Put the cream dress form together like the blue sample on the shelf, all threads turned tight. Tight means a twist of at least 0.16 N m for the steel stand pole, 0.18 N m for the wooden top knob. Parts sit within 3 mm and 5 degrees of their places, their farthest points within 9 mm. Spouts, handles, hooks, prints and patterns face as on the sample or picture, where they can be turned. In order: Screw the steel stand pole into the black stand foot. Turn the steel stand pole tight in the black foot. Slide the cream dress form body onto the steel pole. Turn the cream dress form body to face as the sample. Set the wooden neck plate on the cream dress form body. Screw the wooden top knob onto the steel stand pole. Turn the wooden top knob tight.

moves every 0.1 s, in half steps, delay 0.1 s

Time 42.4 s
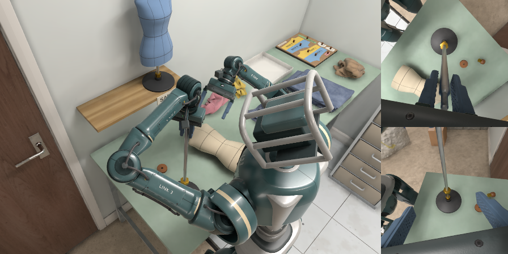C547 R525699454459563434412492547100e607710493 L501690418500600500405500532022e458658361

hold
L500500500500454500500
L500498500500410500500e507476484
L500498500500390500500
L500498500501388502500e512468481
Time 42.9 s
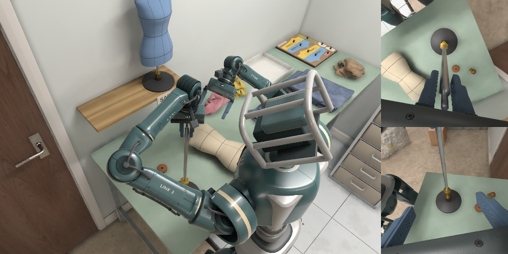C547 R525699454459563434412491547100e607710493 L501690418500600500402500481022e460654358

L500500500501388502500
L500498500501388502500e515470482
L500498500500388500500
L500498500500388500500e516470484
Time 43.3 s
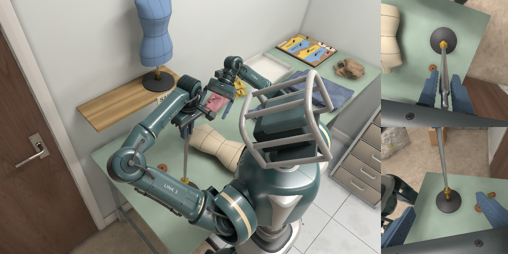C547 R525699454459563434412492547100e607710493 L501690418500600500438500421022e462649356

L500500500500390500500
L500500500501390502500e520468483
L500500500501388502500
L500500500501388502500
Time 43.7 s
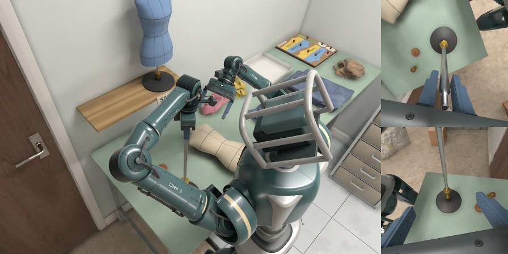C547 R525699454459563434412492547100e607710493 L501690418500600500514500401022e466643353

L500500500500388500500e524468486
L500500500500390500500
L500498500501390502500
L500500500501388502500e531468486
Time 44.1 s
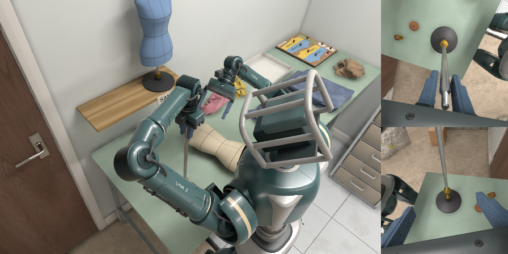C547 R525699454459563434412491547100e607710493 L501690418500600500582500442022e470637350

L500500500501388502500
L502500499500388500500
L500500500500390500500e520482495
L500500500501390502500e508494498
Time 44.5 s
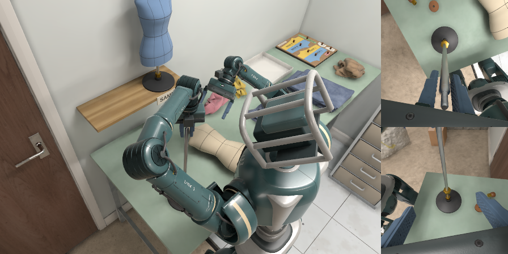C547 R525699454459563434412492547100e607710493 L501690418500600500598500520022e477630347

L500500500501388502500e500500500
L500500500500388500500e500500500
L500500500500388500500e503498501
L500500500498388501500e501500502
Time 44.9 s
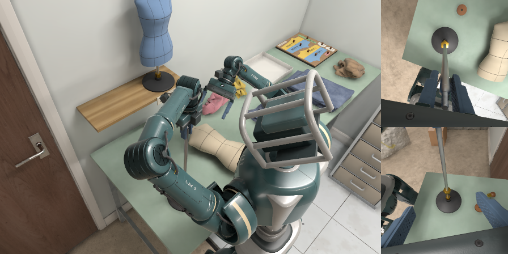C547 R525699454459563434412491547100e607710493 L501690418500600500553499585022e478629347

L500500500498390501500e499500503
L500500500501392502500e503498501
L500500500501404502500e500500500
L500500500500420500500
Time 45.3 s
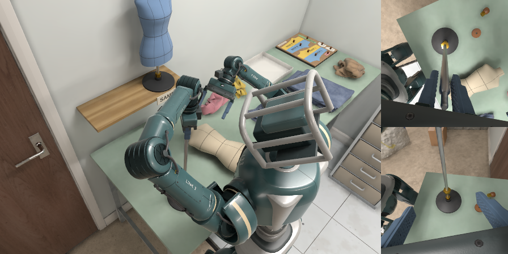C547 R525699454459563434412491547100e607710493 L501690418500600500477500597022e478629347

L498500501500438500500
L500500500500456500500
L502500499500478500500
L500500500500492500500
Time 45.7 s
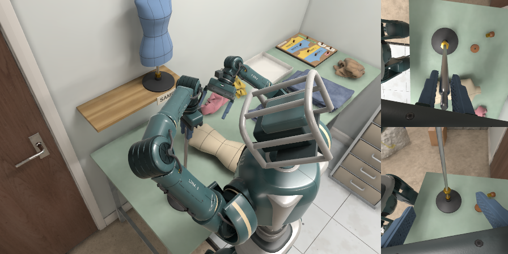C547 R525699454459563434412491547100e607710493 L501690418500600500440500580022e480627346

hold
L500500500500500500478
hold
hold
